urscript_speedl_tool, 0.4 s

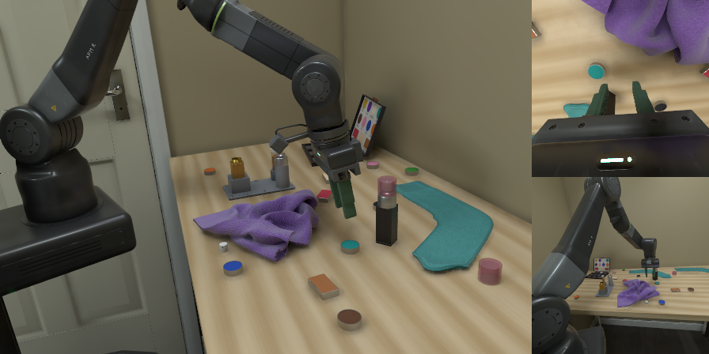R 113 327 727, 17 98 3, -17 0 99, 38. Base. Camera 391, -3 34 94, 100 8 0

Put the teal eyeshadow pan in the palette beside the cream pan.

speedl(in_tool([0.036, -0.100, 0.039, -0.03, 0.00, -0.15]), a=5)
rq_move(168)
set_base([0.000, 0.000, 0.000])
